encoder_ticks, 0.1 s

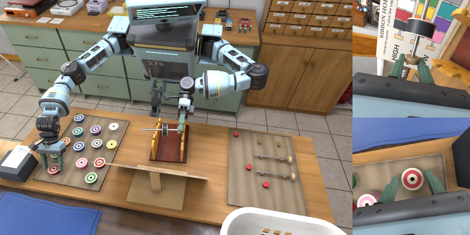R joints 106 35 -82 45 -102 54 7, 763 -385 42, 50 4 -86, 8 -100 0, 62. L joints 123 45 -100 128 -159 80 9, 582 168 206, 92 -1 -40, -40 -8 -91, 30. Torso joints 386. Base. Camera 1209 262 955, -67 -12 -73, -17 98 0
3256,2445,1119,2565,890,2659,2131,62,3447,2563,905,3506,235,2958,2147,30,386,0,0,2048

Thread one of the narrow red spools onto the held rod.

3243,2441,1119,2558,888,2644,2129,62,3447,2563,905,3506,234,2958,2148,0,386,0,0,2048
